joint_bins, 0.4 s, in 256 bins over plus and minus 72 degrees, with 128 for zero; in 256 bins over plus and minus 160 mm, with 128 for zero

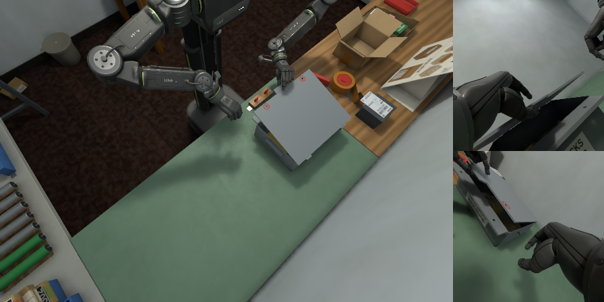R joints 83 86 -108 139 30 -41 59, 411 -244 183, 16 6 -99, 93 34 17, 12, tips 12 22 104, 13 56 105, 5 37 63, -8 34 55, -18 33 50. L joints 67 40 -116 123 -54 -63 123, 451 -5 186, 63 -54 -57, -53 24 -81, 10, tips 12 -23 105, 13 -55 106, 5 -37 63, -9 -34 55, -18 -33 50. Torso joints 782. Base. Camera 720 -563 951, -26 23 -94, 67 74 -1

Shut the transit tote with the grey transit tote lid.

128 128 128 128 128 128 128 36 128 128 128 128 128 128 128 128 128 128 128 128 128 128 128 121 124 124 117 118 126 128 24 128 127 128 128 128 128 128 128 128 128 128 128 128 128 128 128 128 128 128
